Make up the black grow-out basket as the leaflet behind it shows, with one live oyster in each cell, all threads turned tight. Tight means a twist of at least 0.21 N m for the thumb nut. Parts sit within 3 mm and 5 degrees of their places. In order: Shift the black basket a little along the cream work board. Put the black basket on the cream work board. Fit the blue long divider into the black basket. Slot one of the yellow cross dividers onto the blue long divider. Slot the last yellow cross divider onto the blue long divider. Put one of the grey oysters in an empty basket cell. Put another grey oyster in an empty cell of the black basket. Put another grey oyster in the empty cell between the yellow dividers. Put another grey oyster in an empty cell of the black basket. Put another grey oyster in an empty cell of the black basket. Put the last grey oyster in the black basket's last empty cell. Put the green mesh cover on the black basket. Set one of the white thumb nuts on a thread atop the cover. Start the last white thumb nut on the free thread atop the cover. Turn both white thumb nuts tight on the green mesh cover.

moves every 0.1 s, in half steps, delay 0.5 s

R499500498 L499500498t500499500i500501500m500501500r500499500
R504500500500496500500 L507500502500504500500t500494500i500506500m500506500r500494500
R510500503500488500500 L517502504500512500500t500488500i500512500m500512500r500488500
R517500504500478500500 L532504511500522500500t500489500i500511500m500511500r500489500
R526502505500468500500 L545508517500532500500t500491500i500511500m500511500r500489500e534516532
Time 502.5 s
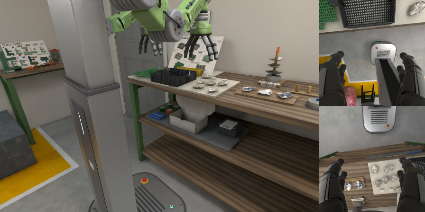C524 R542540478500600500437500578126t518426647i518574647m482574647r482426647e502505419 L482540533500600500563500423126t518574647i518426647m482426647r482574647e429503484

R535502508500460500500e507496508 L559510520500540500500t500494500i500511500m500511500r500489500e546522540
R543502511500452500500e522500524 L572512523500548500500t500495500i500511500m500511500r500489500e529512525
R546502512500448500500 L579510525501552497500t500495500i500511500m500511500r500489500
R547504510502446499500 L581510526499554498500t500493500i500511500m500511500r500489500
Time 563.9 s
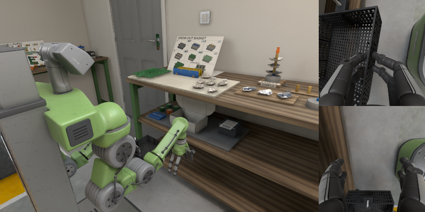C524 R517684464500600500431500428126t518426647i518574647m482574647r482426647e468643408 L449694499549587502446532423000t519506645i518492646m482492646r482507646e368662444

R500470500e500470500 L500468500e500472500
R500470500e500472500 L499470498e499470498
R499468498e500470500 L499468498e499470498
R499470498e499470498 L499468498e499470498
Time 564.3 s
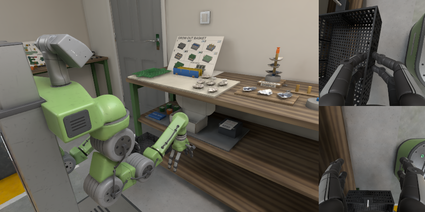C524 R517678464500600500431500428126t518426647i518574647m482574647r482426647e468637408 L449688499549587502446533423000t519506645i518492646m482492646r482507646e368655444

R499472498e500472500 L499468498e499470498
R499470498e501472502 L499468498e499470498
R500468500e501470502 L500466500t500478488m500540468e500470500
R500468500e500470500 L498466501e500470500
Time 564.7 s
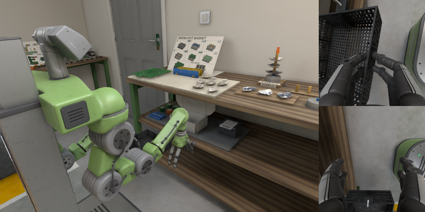C524 R517671464500600500431500428126t518426647i518574647m482574647r482426647e469631409 L449681499549587502446532423000t519506645i518492646m482492646r482507646e368649444

R499468498e500470500 L498468501e500470500
R499470498e499470498 L499468498e499470498
R500470500e500470500 L499468498e497470500
R500472500e501472502 L499468498e499470498
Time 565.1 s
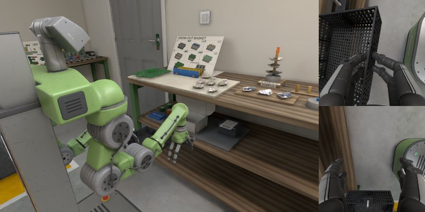C524 R517664464500600500431500428126t518426647i518574647m482574647r482426647e468624408 L449675499549587502446533423000t519506645i518492646m482492646r482507646e368643444

R499468498e500472500 L500466500e499470498
R499468498e500472500 L500468500e499470498
R499468498e500470500 L499466498e499470498
R499472498e498470501 L499470498e499472498
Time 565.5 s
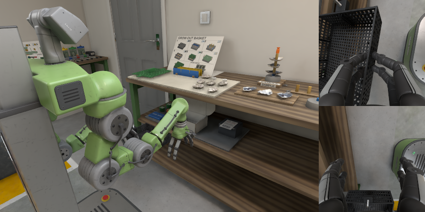C524 R517659464500600500431500428126t518426647i518574647m482574647r482426647e468618408 L449670499549587502446532423000t519506645i518492646m482492646r482507646e368636444

R499470498e498470501 L499468498e499472498
R500470500e500472500 L497468500e499472498
R500470500e500472500 L497468500e499472498
R499472498e498472501 L500470500e500472500
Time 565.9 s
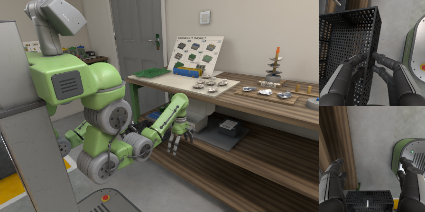C524 R517653464500600500431500428126t518426647i518574647m482574647r482426647e468612408 L449663499549587502446533423000t519506645i518492646m482492646r482507646e368630444

R499470498e498472501 L500470500e500472500
R499470498e498472501 L500468500e499472498
R499472498e498474501 L499470498e499472498
R499474498e500474500 L499470498e499472498
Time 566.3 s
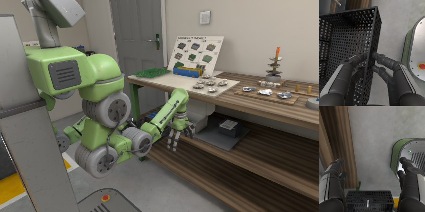C524 R517646464500600500431500428126t518426647i518574647m482574647r482426647e468606408 L449656499549587502446533423000t519506645i518492646m482492646r482507646e368624444

R500472500e498472501 L499470498e499472498
R500470500e498472501 L499468498e499472498
R497474500e498474501 L499472498e499474498
R497480500e497478500 L499478498e499476498
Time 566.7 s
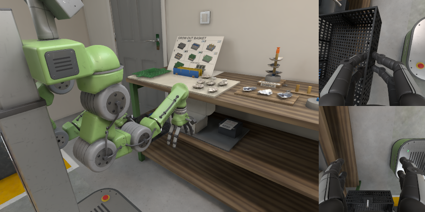C524 R517640464500600500431500428126t518426647i518574647m482574647r482426647e468600408 L449650499549587502446533423000t519506645i518492646m482492646r482507646e368618444

R499486498e499484498 L497484500e498480497
Re500494500
Re500498500 Le499496498
L500496500
